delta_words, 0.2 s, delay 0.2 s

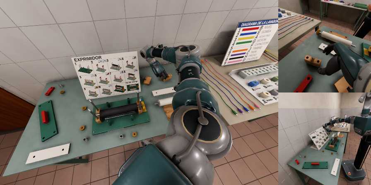R 193 517 567, 46 87 20, 39 0 -92, 62, tips 15 8 125, 24 85 126, 7 85 126, -10 41 66, -21 40 59. Base. Head -44 53. Camera 603, 0 80 59, 100 0 0

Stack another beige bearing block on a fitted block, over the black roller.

R right 16 down 36 away 8 close 11t500505500i500493500m500492500r500500500l500500500 B500500500
